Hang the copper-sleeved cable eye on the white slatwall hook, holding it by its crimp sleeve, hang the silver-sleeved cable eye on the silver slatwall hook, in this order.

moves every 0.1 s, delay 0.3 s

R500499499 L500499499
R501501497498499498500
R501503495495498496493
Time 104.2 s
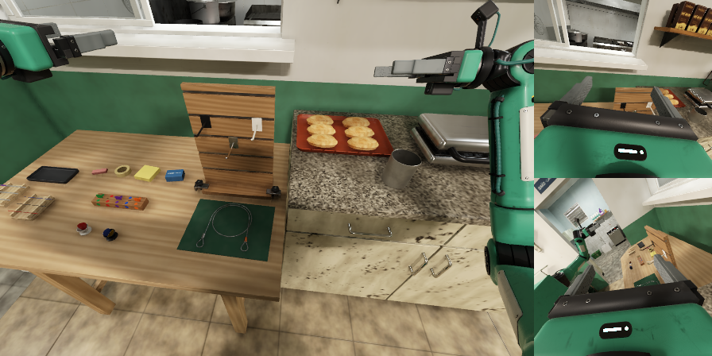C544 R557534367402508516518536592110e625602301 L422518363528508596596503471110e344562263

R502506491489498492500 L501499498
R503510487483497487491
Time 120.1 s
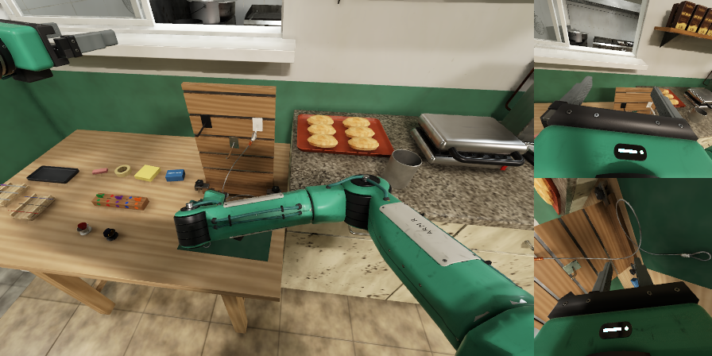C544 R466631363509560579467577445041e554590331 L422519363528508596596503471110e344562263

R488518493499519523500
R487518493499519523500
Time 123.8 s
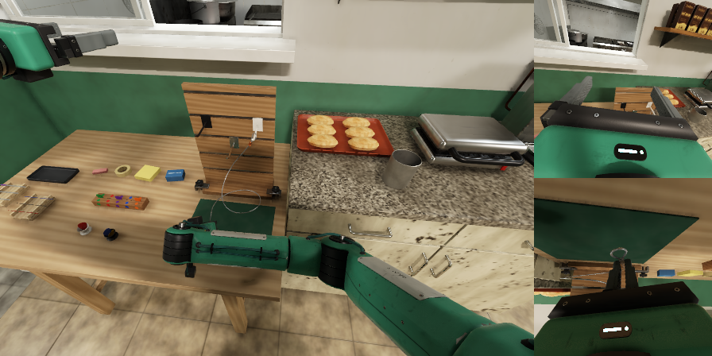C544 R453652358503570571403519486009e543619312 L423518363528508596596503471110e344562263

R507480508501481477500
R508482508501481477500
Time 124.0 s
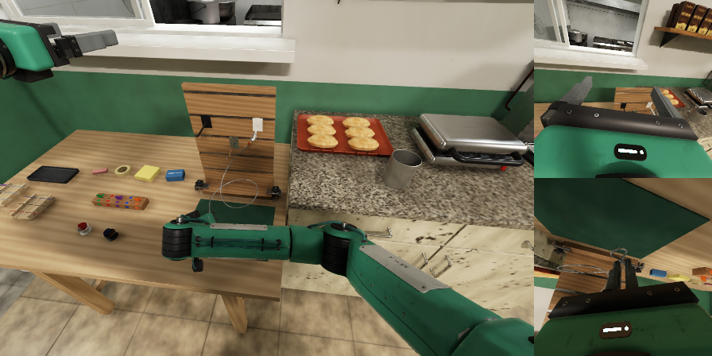C544 R454646360504568574411535472009e544614317 L423519363528508596596503471110e344562263

R507482509501481476500
R507482509501481476500e502468516
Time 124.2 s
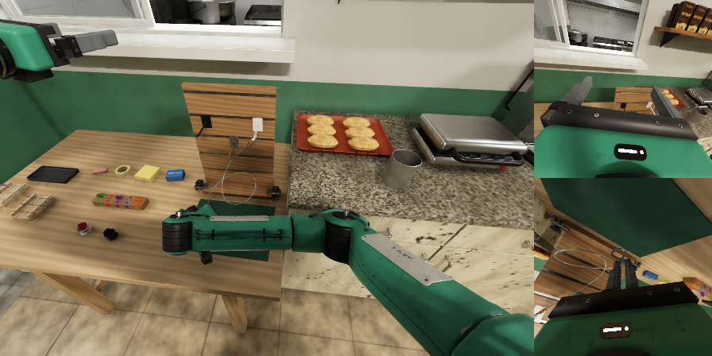C544 R455642362504566575424551460009e545608321 L422519363528508596596503471110e345562263

R507483509500481477500e503468515
R507484509500482477500e503470512
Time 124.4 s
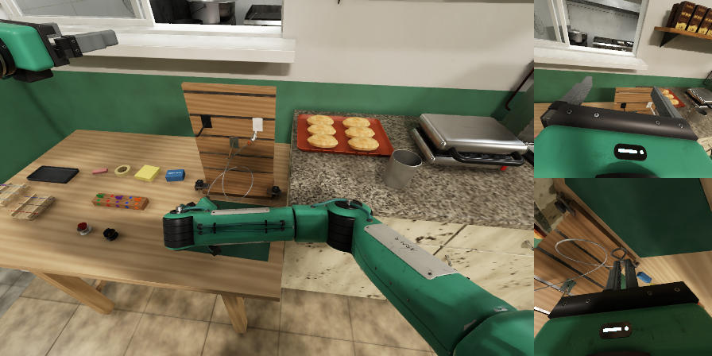C544 R457638364505564576441564450009e546602324 L422519363528508596596503471110e344562263

R507485508500482476500
R507485508500482475500
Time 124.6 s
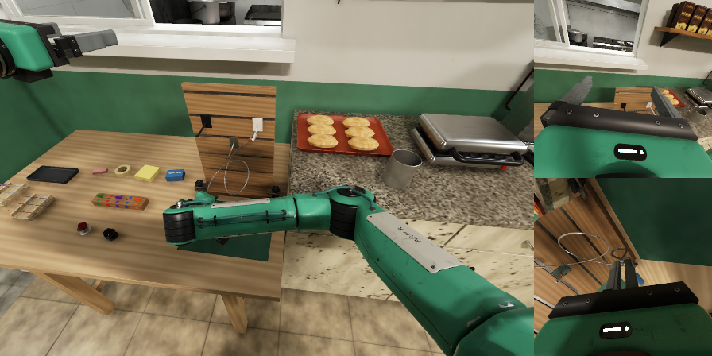C544 R458634366505563578462573443009e547595328 L422518363528508596596503471110e344562263

R507486509500482476500
R507486509499482476500
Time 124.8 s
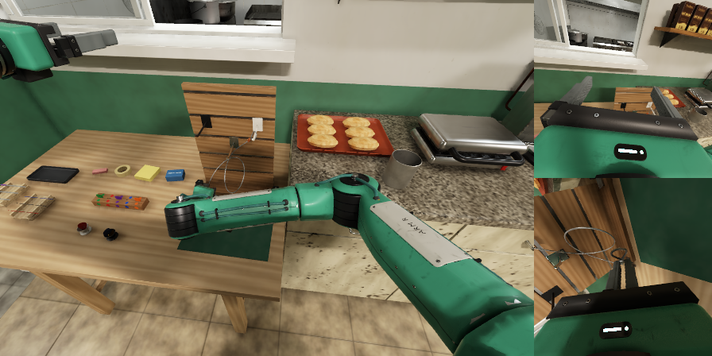C544 R459631368506562579484578440009e548588331 L422519363528508596596503471110e344562263

R507487508499483475500
R506487508499483475500e498470505
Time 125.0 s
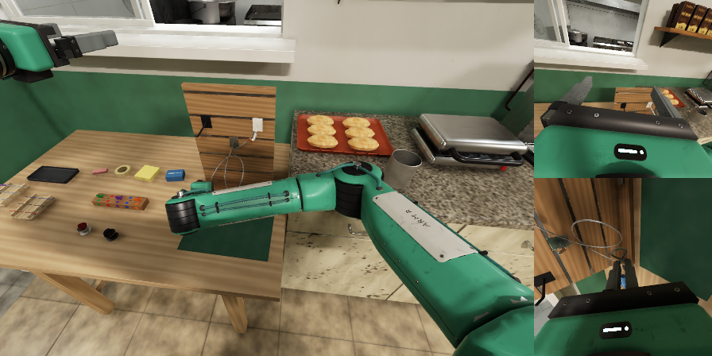C544 R460628371506560579508579439009e548582333 L422519363528508596596503471110e344562263

R506488508499483476500e499470504
R507489508499483475500
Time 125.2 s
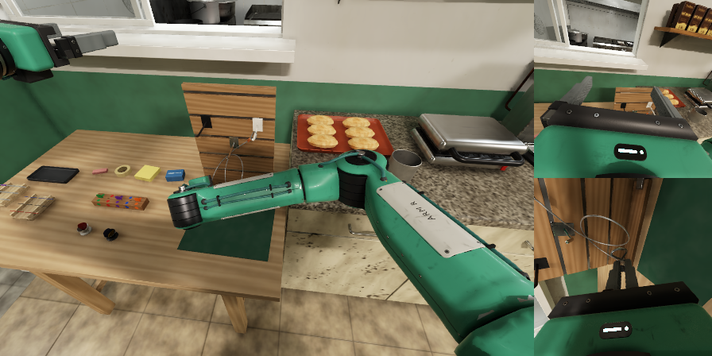C544 R462625373507560580531575442009e549576334 L422519363528508596596503471110e344562263

R507490508498483475500
R507490508498483475500
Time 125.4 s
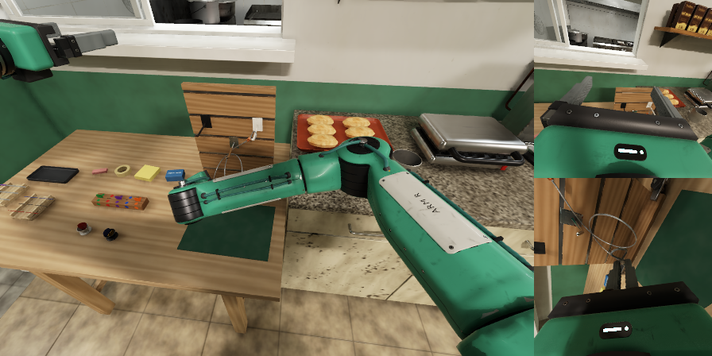C544 R463623375508559581552567447009e549569336 L422518363528508596596503471110e344562263

R507491508498483475500
R507492508498483476500
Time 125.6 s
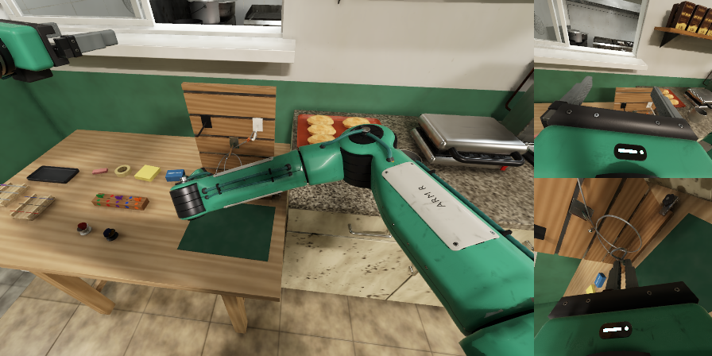C544 R464621377508558581571554455009e549563336 L422519363528508596596503471110e344562263

R506492507497484477500
R506493506497486480500
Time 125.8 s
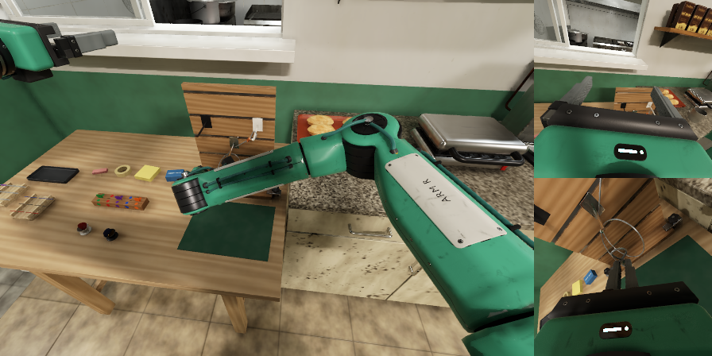C544 R466619379509557581585538464009e549557337 L422519363528508596596503471110e344562263

R505495504498490485500e495485498
R503497502499494491500
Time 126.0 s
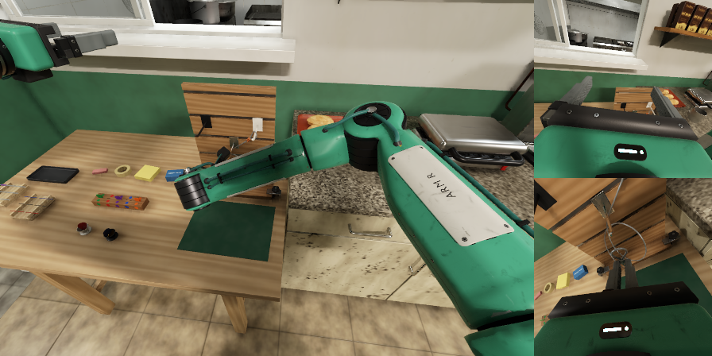C544 R467617381509557582595521476009e549552336 L422519363528508596596503471110e344562263

R502498501500497496500
hold
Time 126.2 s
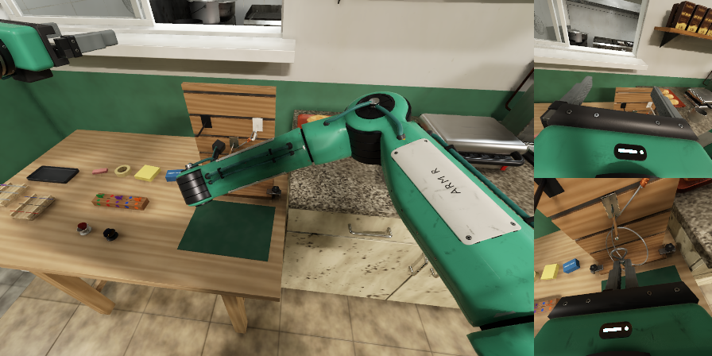C544 R468616382509558581599506485009e549548336 L422518363528508596596503471110e344562263

hold
hold
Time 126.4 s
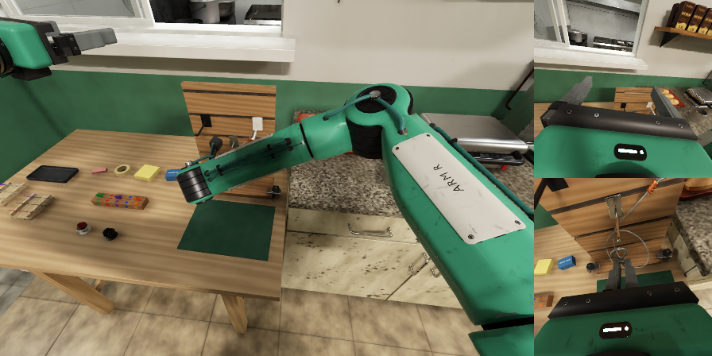C544 R468615383509558581599500489009e548544336 L422518363528508596596503471110e344562263

hold
hold
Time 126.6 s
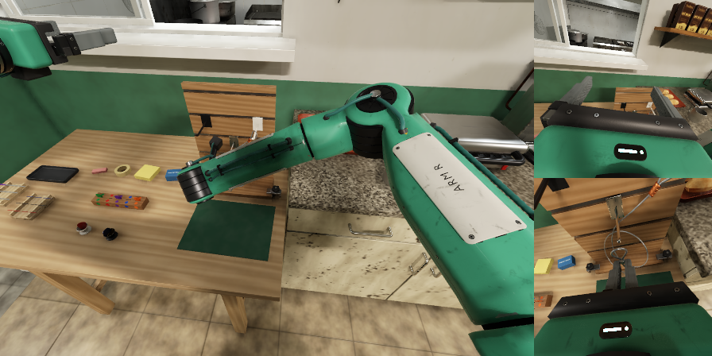C544 R468615383509557581599500489009e548544336 L422518363528508596596503471110e344562263

hold
R502500503
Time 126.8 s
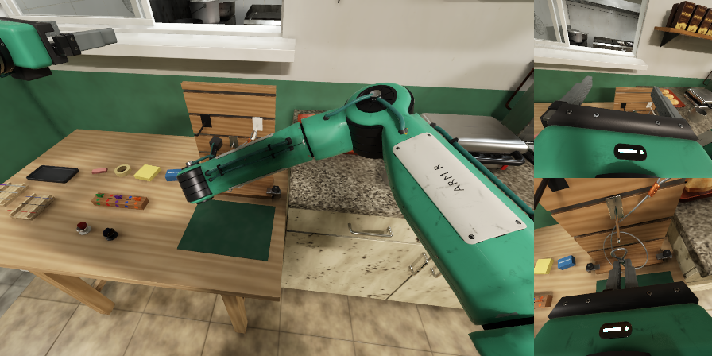C544 R468615383509557581599500489009e548544336 L422518363528508596596503471110e344562263

R502502508499500500500
R503503512
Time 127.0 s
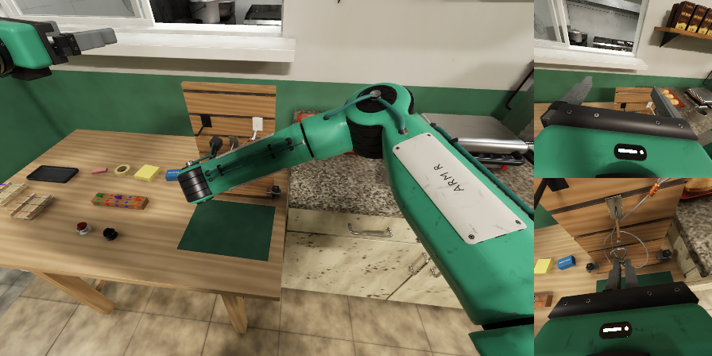C544 R468615383509557581599500489009e548544336 L422518363528508596596503471110e344562263

R504503515
R504503514
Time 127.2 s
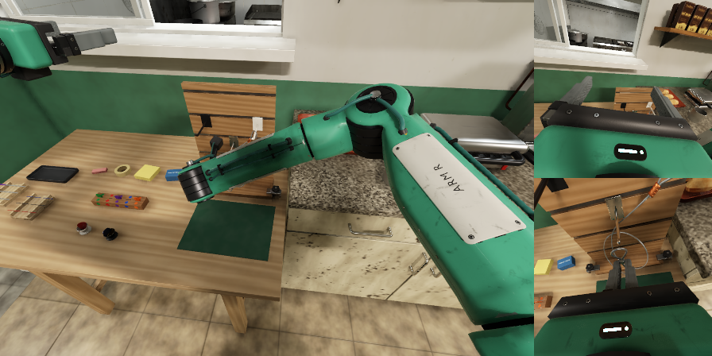C544 R469616385509558581599500489009e548545336 L422518363528508596596503471110e344562263

R503503512501499500500
R502503511503499500500
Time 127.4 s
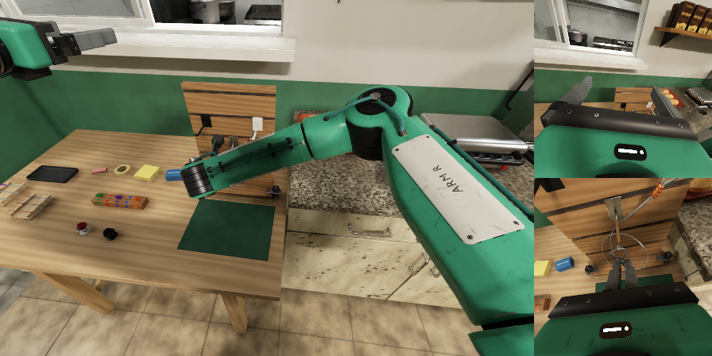C544 R469617388509558581599500489009e548545336 L422518363528508596596503471110e344562263

R502503511505500500500
R502503511507500499500
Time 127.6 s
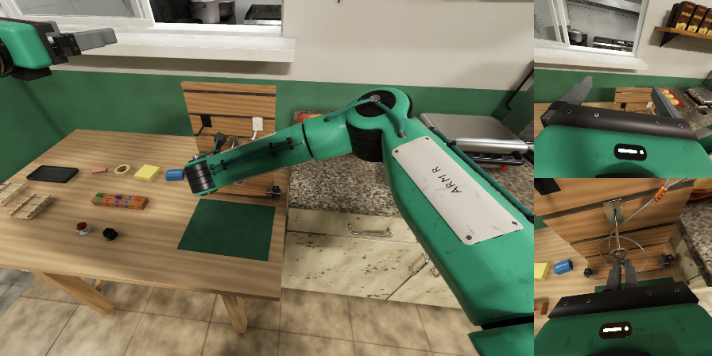C544 R470618391509558581599500489009e549547336 L422518363528508596596503471110e344562263

R503502512508500499500
R503502512508500500500
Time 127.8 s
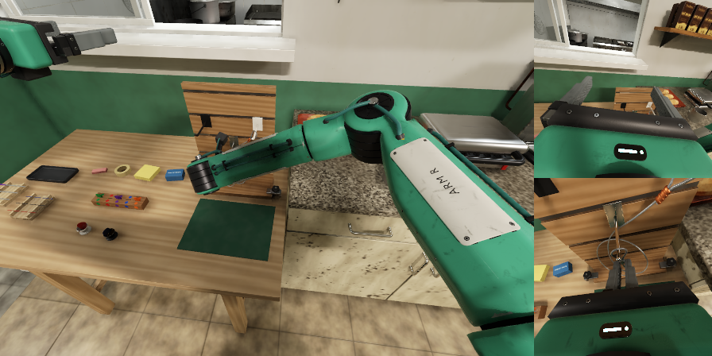C544 R470619394509555583599500489009e548548336 L422518363528508596596503471110e344562263

R502502511508500500500
R502501509506500499500
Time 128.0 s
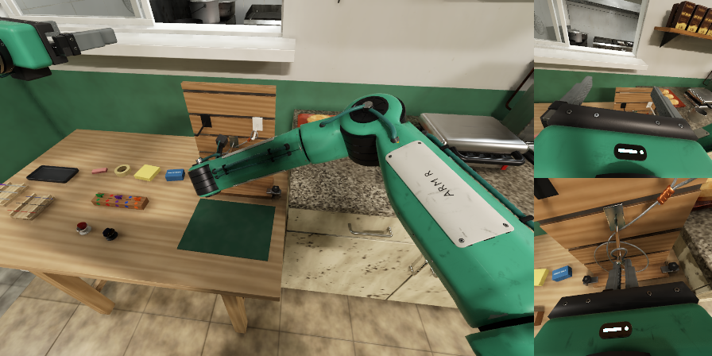C544 R470620396509551585599500489009e547549336 L422518363528508596596503471110e344562263

R502501507505500499500
R502500504
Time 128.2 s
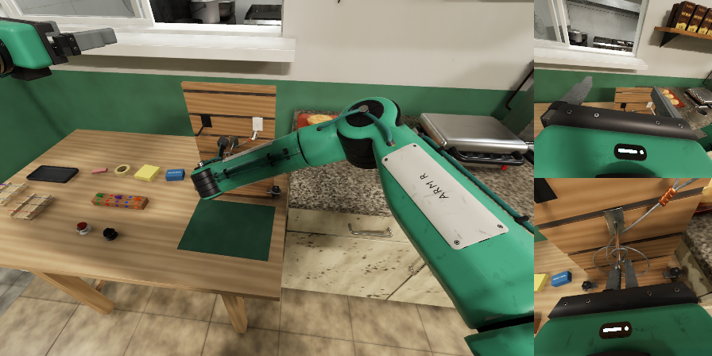C544 R470620399510546588599500489009e547550336 L422518363528508596596503471110e344562263

hold
hold
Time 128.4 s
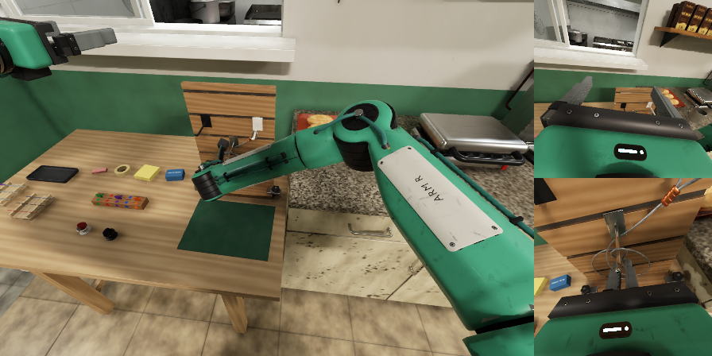C544 R471621402510542590599500489009e545552336 L422518363528508596596503471110e344562263

hold
R501499499500500500536
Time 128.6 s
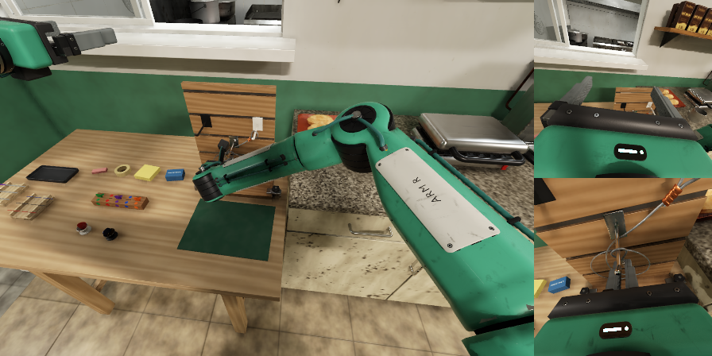C544 R471621402510541591599500489009e545552336 L422518363528508596596503471110e344562263

hold
hold
